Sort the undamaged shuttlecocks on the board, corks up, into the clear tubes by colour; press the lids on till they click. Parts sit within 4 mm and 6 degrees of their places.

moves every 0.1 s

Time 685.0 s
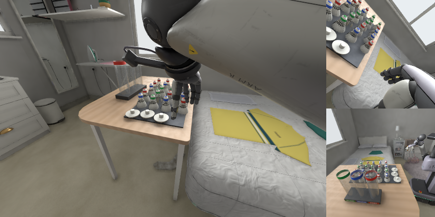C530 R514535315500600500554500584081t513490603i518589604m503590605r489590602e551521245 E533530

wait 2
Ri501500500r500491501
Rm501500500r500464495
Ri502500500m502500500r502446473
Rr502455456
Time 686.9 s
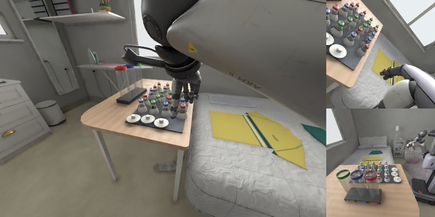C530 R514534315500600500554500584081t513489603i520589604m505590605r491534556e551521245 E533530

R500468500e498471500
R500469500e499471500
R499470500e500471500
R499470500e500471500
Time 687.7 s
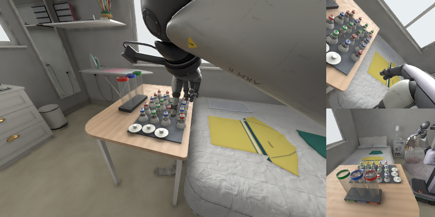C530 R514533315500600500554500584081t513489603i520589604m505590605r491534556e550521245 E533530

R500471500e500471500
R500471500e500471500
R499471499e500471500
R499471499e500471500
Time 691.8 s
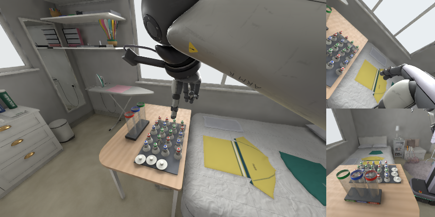C530 R514535315500600500554500584081t513489603i520589604m505590605r491534556e551521245 E533530

hold
hold
hold
R501499500
R508500502500500501500
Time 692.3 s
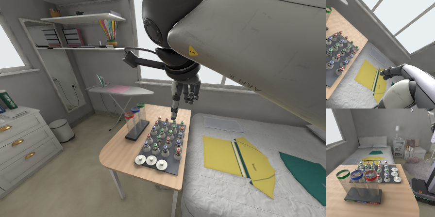C530 R515535315500600500554500584081t513489603i520589604m505590605r491534556e552521245 E533530

R520502505501499502500
R536506509501499503500e531510500
R552512512502499504500e544517500
R567519514502499504500e555524499
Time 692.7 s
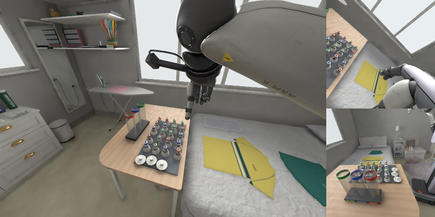C530 R526537317497600501553501585081t513489603i520589604m505590605r491534556e560523245 E533530

R579528515502499504500e563532495
R589539512502500504500e569540490
R595550508502500504500e571549483
R599561501502501503500e570557475
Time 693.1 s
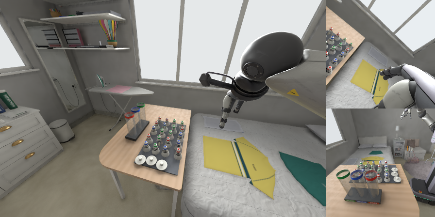C530 R553550321492600503552501585081t513489603i520589604m505590605r491534556e580534243 E533530

R598570493502502502500e565562467
R594577484501503500500e557564459
R586580475500503498500e548564453
R576580467499503496500e538561448
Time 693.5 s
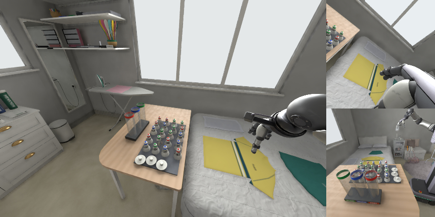C530 R582573317492600505554501584081t513489603i520589604m505590605r491534556e599554231 E533530

R565576462498503495500e528554447
R554569460497503495500e519546447
R542560461497502495500e511536452
R532549464496502495500e506528458
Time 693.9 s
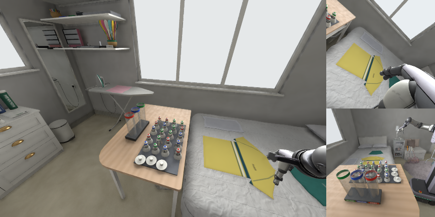C530 R600595305497600503557500582081t513489603i520589604m505590605r491534556e606570216 E533530

R522537471e502519467
R514524479498501497500e501514476
R507514488
R502505495499500499500
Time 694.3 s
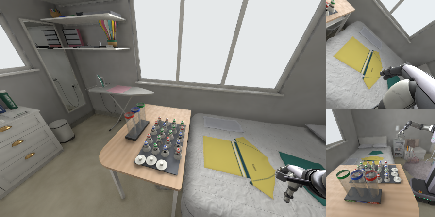C530 R605604299500600501558500582081t513489603i520589604m505590605r491534556e607575207 E533530

hold
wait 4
R498498500
hold
hold
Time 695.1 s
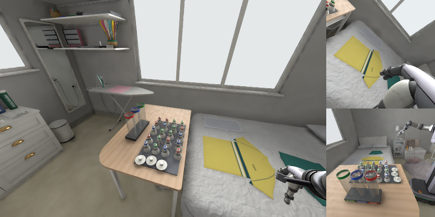C530 R605604298500600500558500582081t513489603i520589604m505590605r491534556e607575207 E533530

R498499500
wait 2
E495503
E475513
E444528
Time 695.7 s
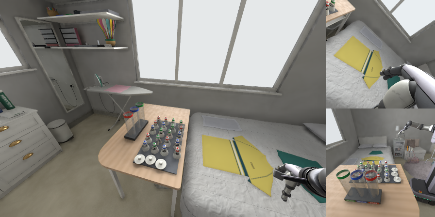C530 R603603301500600500555500583081t513489603i520589604m505590605r491534556e608575209 E531531

E410546
E381561
E365569
E365569
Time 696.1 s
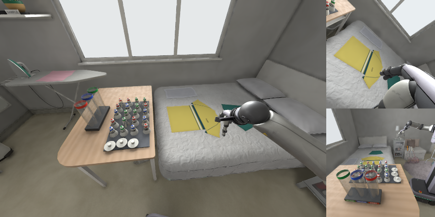C543 R563599339500600500515500599081t513489603i520589604m505590605r491534556e606570258 E506544

E380562
E409547
E445528
hold
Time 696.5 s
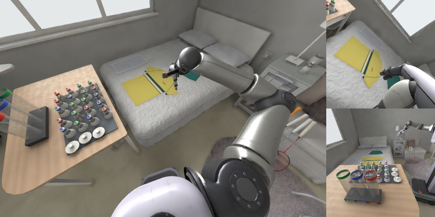C556 R510594358500600500472500596081t513489603i520589604m505590605r491534556e584566303 E481557

hold
hold
hold
hold
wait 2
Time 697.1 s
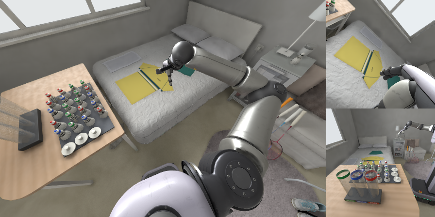C557 R506594358500600500468500595081t513489603i520589604m505590605r491534556e581566306 E479557

B504503504
B510509510
B516516516
B522522522
